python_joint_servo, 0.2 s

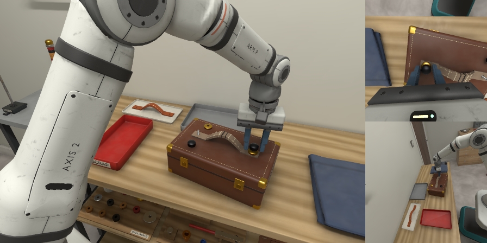R joints 18 27 96 -1 58 142, 577 -174 940, -1 -1 -100, -35 94 0, 32. Torso joints 423. Camera 58 -292 1355, 68 48 -56, 56 -83 -1
arm.servo_j([0.320, 0.472, 1.670, -0.014, 1.006, 2.470])
arm.gripper.move(0.032)
torso.move(0.423)

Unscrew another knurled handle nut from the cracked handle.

arm.servo_j([0.321, 0.473, 1.666, -0.009, 1.013, 2.769])
